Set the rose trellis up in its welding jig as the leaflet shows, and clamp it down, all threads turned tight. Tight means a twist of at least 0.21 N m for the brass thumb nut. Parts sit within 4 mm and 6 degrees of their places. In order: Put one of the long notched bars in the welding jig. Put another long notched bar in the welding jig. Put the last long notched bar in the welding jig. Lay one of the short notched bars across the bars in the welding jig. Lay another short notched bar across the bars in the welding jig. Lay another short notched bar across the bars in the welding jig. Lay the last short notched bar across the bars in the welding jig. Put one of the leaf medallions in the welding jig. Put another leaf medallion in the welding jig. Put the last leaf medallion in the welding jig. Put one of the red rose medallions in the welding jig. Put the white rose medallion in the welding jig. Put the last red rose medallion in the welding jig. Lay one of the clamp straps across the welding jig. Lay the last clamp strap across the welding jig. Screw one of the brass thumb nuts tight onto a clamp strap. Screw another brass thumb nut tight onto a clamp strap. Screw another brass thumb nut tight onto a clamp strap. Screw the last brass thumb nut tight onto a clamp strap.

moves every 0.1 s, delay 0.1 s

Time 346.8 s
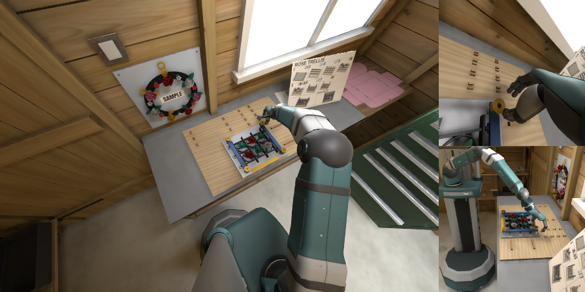C562 R566677385501600500514500599038t509522623i524575625m507575625e555573285 E563563

R478500510500497500500t508496501
R487499520500498500500t509500501
R498500524t507505500
R510500521500501500500t503508500
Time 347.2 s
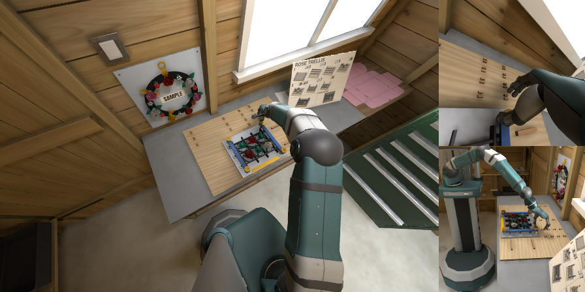C562 R560677389501600500510500599049t518511625i524575625m507575625e553575286 E563563

R518500513500503500500t499508499
R523499501501504500500t496506500
R522500490501503500500t493503500
R512500481500502500500t493499500
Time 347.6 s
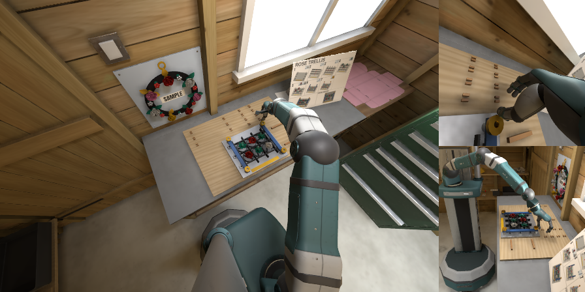C563 R567677392500600500514500599038t520522624i524575625m507575625e555580288 E563563

R501500476t494496500
R489500479500499500500t497494500
R480501486500497500500t500492501
R476500500500496500500t503494501
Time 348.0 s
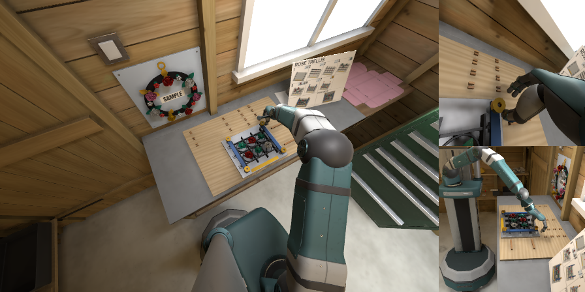C562 R566677384500600500514500599039t509521624i524575625m507575625e556573285 E563563

R478500511500496500500t506497501
R487500520t506502500
R498500524t506506500
R509499521500501500500t503509500
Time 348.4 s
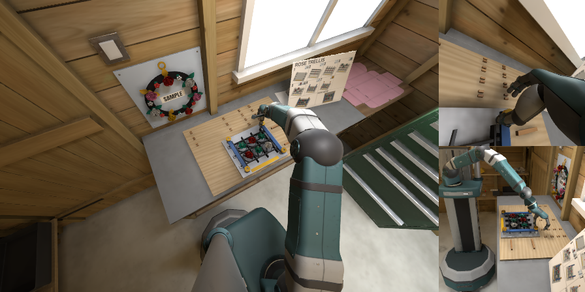C562 R560678389501600500510500599051t517509625i524575625m507575625e553575286 E563563

R518499514500503500500t499510499
R523499502501504500500t495509499
R522500490501503500500t492505499
R512500481t494501500
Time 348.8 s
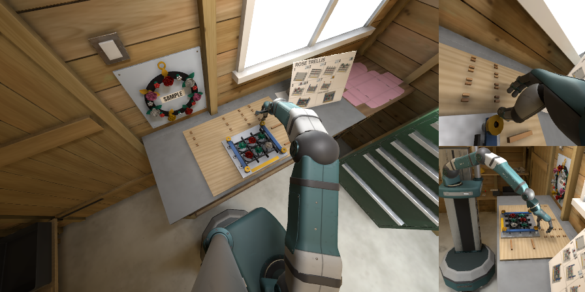C563 R567677392500600500514500599038t518522624i524575625m507575625e555580288 E563563

R501500477500498498500t496498500
R487501478502483488500t498496501
R478503481504469478500t500494501
R482502489503475482500t503494501
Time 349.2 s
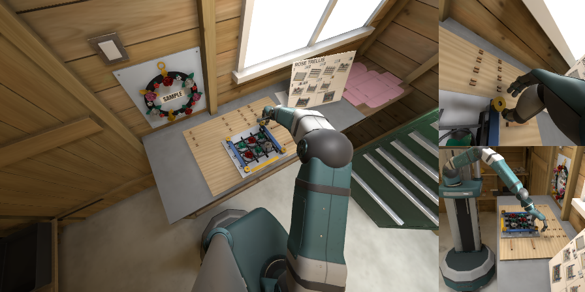C562 R566678384511599503500497600038t511522624i524575625m507575625e555573285 E563563

R492500496501489492500t503496501
R500500500t502498500
Rt501500500
hold
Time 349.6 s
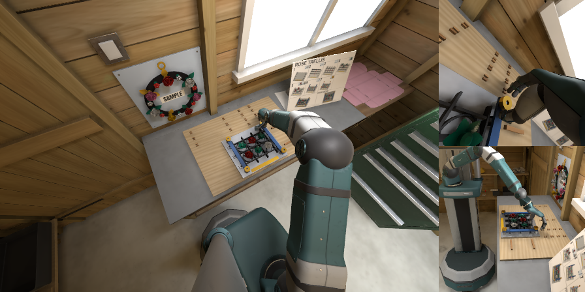C562 R563678382522597508483496598043t514518625i524575625m507575625e552570284 E563563

hold
R489498508497506507500
R481497517495513513500
R489498524496518516500
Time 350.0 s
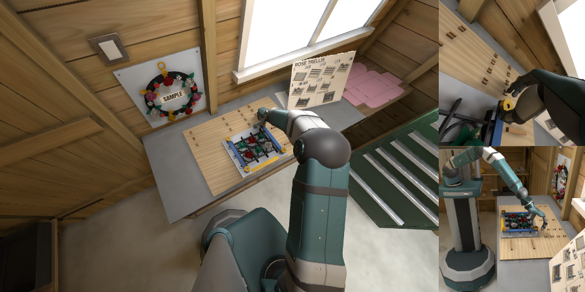C562 R560678384516599504489498599046t514514625i524575625m507575625e552571284 E563563

R504499526499519514500
R517500521500514509500t500506499
R522500513500508504500t498506499
R524500501501505501500t495505499
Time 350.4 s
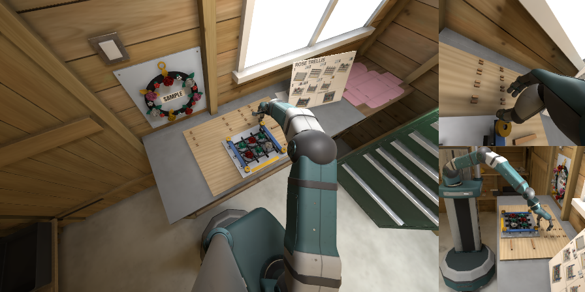C563 R562678393501600499511500599042t520518624i524575625m507575625e553579288 E563563

R522500490501503500500t494502500
R512500480t498498500
R501500477t500496501
R489500480
